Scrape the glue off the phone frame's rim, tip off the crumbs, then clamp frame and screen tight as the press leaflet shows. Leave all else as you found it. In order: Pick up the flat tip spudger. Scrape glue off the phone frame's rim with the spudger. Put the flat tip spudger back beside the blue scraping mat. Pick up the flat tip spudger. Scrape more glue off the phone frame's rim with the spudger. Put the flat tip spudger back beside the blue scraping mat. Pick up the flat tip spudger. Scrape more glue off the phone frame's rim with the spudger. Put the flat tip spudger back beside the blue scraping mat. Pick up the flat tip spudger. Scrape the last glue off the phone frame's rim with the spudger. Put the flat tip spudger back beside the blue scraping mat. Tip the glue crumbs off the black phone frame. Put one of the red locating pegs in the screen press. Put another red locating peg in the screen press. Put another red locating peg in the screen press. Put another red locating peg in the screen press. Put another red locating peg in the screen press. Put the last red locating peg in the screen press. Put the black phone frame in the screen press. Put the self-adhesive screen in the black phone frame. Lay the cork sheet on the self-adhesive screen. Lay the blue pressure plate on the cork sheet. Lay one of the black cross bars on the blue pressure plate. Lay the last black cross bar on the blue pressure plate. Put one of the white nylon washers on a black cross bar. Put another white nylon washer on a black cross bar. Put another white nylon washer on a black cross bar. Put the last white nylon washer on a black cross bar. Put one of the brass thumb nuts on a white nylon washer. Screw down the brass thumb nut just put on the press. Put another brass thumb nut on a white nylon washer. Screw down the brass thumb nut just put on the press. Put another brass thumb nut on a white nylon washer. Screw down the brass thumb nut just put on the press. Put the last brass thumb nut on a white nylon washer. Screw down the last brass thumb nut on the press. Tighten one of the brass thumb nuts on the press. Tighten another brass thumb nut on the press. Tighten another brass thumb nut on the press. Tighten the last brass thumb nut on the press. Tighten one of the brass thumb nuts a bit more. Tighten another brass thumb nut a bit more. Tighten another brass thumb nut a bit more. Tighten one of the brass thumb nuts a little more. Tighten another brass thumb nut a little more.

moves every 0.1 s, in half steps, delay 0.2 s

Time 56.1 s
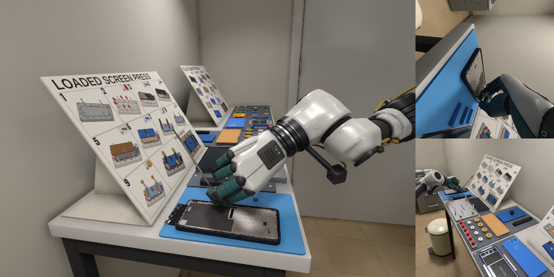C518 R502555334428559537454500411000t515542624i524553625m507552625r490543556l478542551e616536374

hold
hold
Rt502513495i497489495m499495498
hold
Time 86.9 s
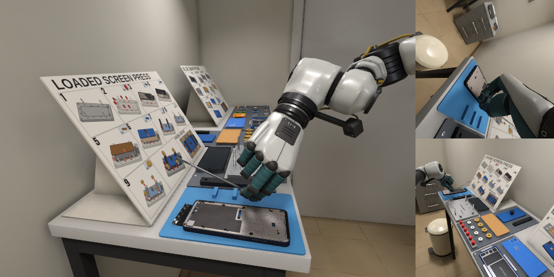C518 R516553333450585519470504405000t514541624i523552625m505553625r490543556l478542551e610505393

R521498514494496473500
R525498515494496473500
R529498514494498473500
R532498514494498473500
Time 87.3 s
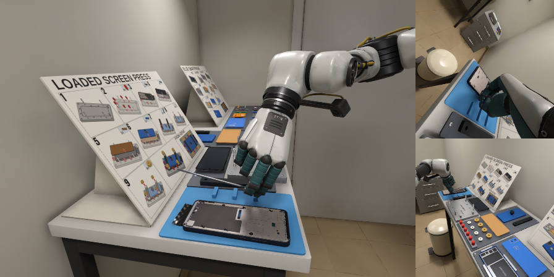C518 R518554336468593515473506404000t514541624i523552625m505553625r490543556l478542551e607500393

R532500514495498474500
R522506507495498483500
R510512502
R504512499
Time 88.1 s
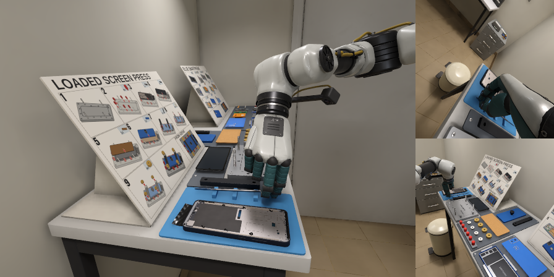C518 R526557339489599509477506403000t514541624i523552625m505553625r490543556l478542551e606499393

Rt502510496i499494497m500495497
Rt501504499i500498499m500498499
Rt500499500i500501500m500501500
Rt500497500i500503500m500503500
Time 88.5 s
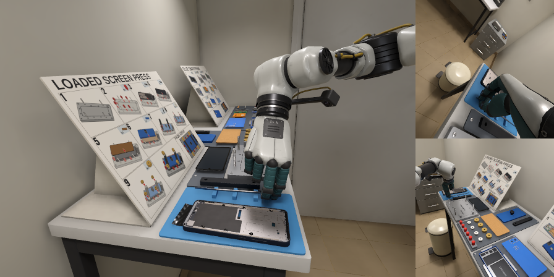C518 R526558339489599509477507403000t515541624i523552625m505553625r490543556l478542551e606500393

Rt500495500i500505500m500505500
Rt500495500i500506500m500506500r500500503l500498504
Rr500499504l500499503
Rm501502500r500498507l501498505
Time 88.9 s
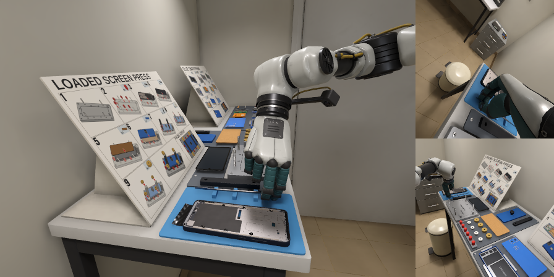C518 R526558339489599509477507403003t515537624i523555625m505556625r490543556l478542551e606500393

Ri501502501r500499504l500499502
Ri501502501r500501503l500500502
Rr500500502l500500502
Ri501503501
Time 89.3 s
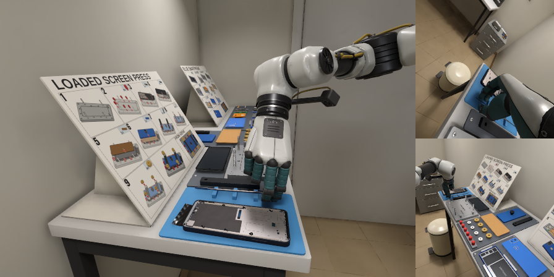C518 R526558339489599509477507403010t515534624i523558625m506560625r490541562l478540556e606499393

hold
Rr500500502l500500502
R501496499503500494500r500500502
R499496499508502485500i500503501r500499501
R496498498509504478500l501500501
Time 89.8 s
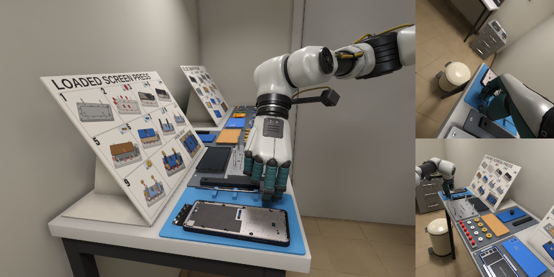C518 R526558339489599510477507403011t515534624i524559625m506560625r490541565l478540558e606499393

R493498498512504475500
R496498498511502479500
R497500497508502485500
R501500499506502492500i500501500
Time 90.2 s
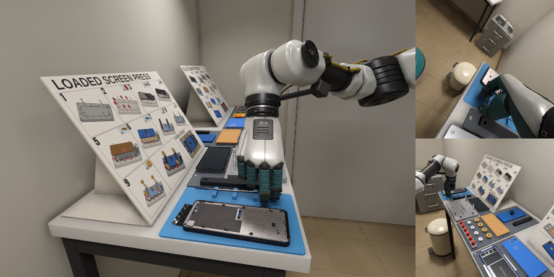C518 R525558339505599516477517404011t515534624i524561626m506560625r490540566l479539560e602514381

R503500500
Ri500501500
R504500502500500500500
Ri500500501
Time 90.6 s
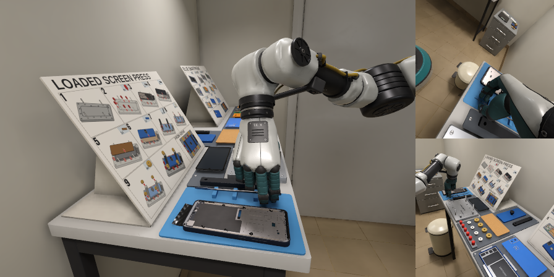C518 R525558339511598519478521405011t515534624i523560625m506559625r490540566l479540560e598519374

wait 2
R503500503t500505500i501494500m500495500
Ri500493499
Rt500505500i500492499m500495500
R503498500t500505500m500495500
Rt500505500m500496500
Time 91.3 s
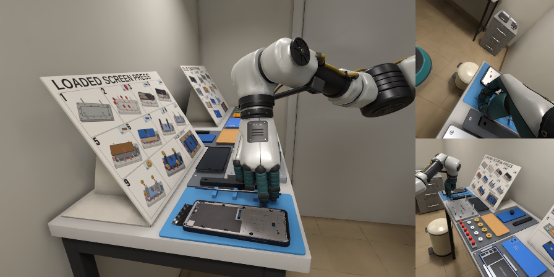C518 R525558339511598519478521405003t515537624i524555626m506556625r490540566l479540560e598518374

Rt501503499m500500499l500500499
Rr500500498l500500498
hold
Rt500502499m500499500r500501498l500500498
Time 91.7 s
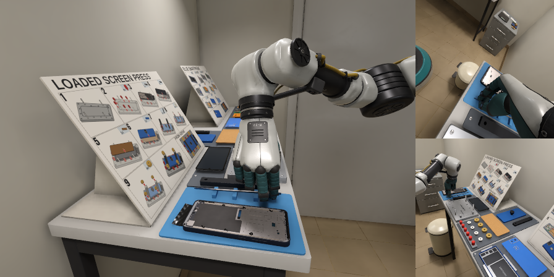C518 R525558339511598519477521405000t515539625i524552626m507553626r490540566l479540559e598519374

hold
Rt501506498i499497498m499497499r500501499
Rt501512495i498494497m499495497r500500497l500500498
Rt502516494i498493497m499493497
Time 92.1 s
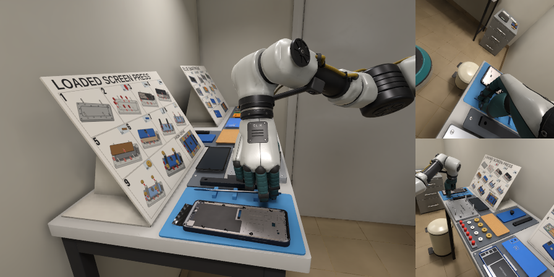C518 R525558339511598519477521405000t515539624i524552626m507554625r490541563l479540557e598519374

Rr500500497l501501498
Rt502514495r500500497l501501498
Ri498492497l500501498
Rm500493496r499501497l500500498
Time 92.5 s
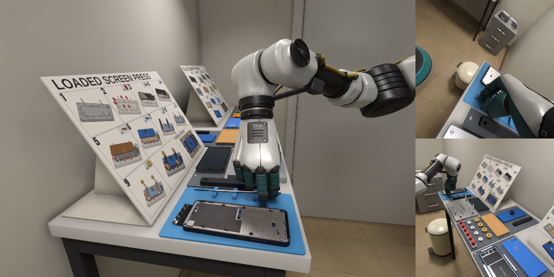C518 R525558339511598519477521405000t515541624i524552625m506553625r490541561l479540555e598519374

hold
Ri498493497l500501498
hold
R506496500m499494497r500501499
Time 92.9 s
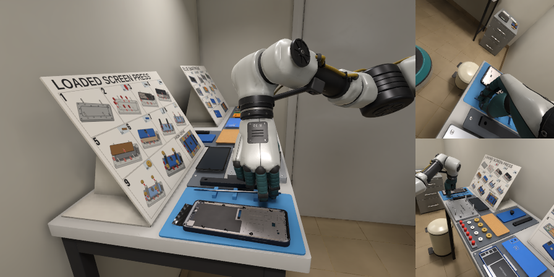C518 R525558339511598519477521405000t515541624i524551625m506553625r490541557l479541552e598519374

hold
R503496500
hold
hold
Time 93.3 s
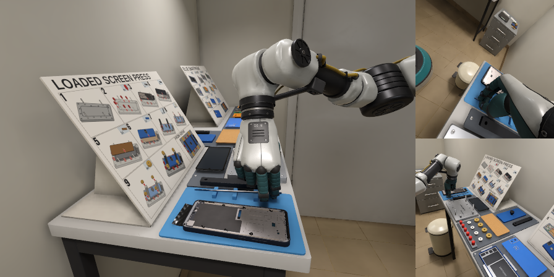C518 R525558339511598519477521405000t515541624i524551625m506553625r490542556l478542551e599518375

R503484500
R501474499500500503500
R496472493502502514500
R491480487505502526500
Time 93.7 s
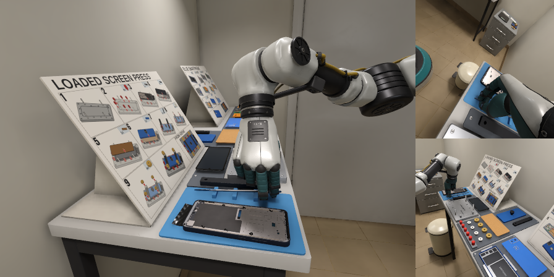C518 R525557339511598519477521405000t515541624i524551625m506553625r490542556l478542551e598518374

R489484485506504533500
R489486485506504536500
R492488483504502537500
R494488481506502536500
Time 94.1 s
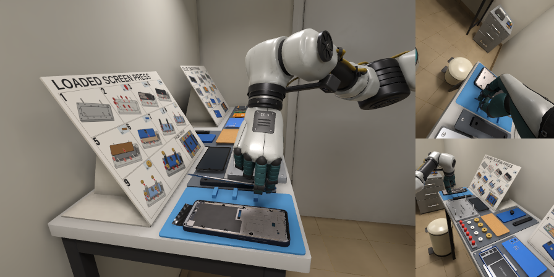C518 R522553337493597522471519406000t515541624i524551625m506553625r490542556l478542551e601516380

R495490483506504536500
R499492484504504534500
R504494483504502534500
R506494483506502536500
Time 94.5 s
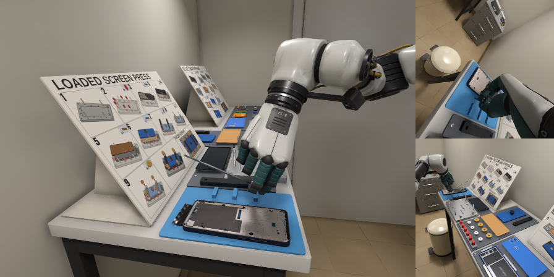C518 R519551334469591527465515408000t515541624i524551625m506553625r490542556l478542551e606512387

R511498482506502536500
R513500482504504534500
R516500482504504534500
R518500484506502536500
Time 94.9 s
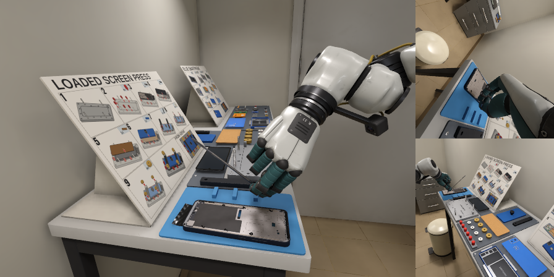C518 R520551331448580530460509409000t515541624i524551625m506553625r490542556l478542551e611511391

R518502484506502536500
R518504487506504533500
R512504489503504521500
R506504495
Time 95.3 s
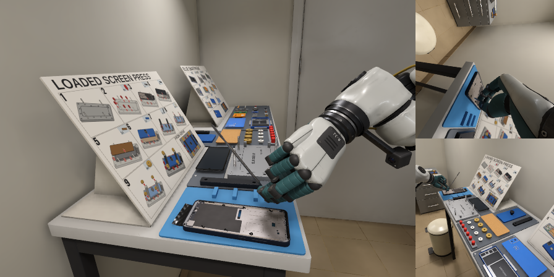C518 R523551327431564534457501410000t515541624i524551625m506553625r490542556l478542551e621525388

R500502500501500501500
R500502500
hold
hold
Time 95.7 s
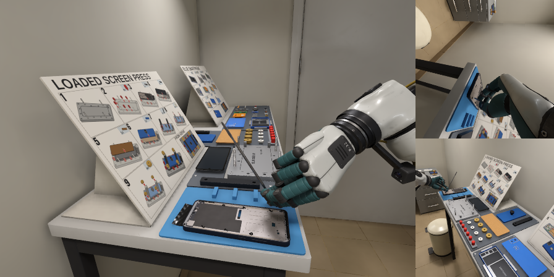C518 R523552327427559536456500410000t515541624i524551625m506553625r490542556l478542551e626533384

hold
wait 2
R500498497
hold
hold
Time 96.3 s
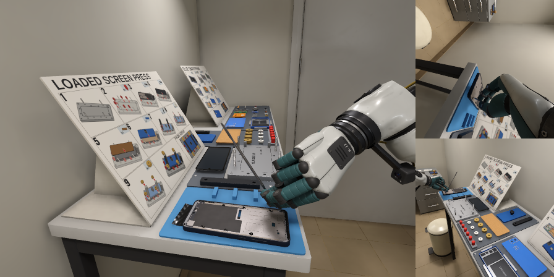C518 R523552327428559536456500410000t515541624i524551625m506553625r490542556l478542551e626533384

hold
R501496499
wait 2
R500498500
R501500501
R503500503t501514495r500501499
R503500503
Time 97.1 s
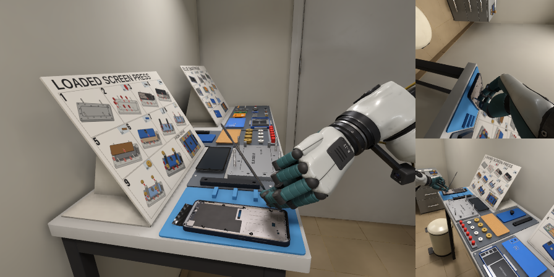C518 R523553327428559536456500410000t515541624i524551625m506553625r490542556l478542551e626534384

R501502501
R503502500
R504502499
R504502499
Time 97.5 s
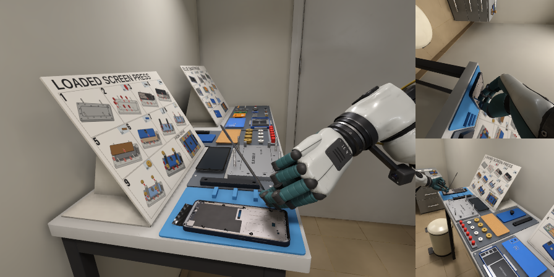C518 R523553328427559536456500410000t514540624i524551625m506553625r490543556l478542551e626533385

R503502500
hold
hold
hold
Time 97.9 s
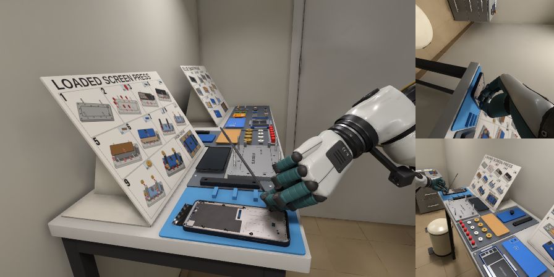C518 R523554328427559536456500410000t514541624i524551625m506553625r490543556l478542551e627533385

hold
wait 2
R506498497500504500500
R509498498500510500500
R511500498500512500500
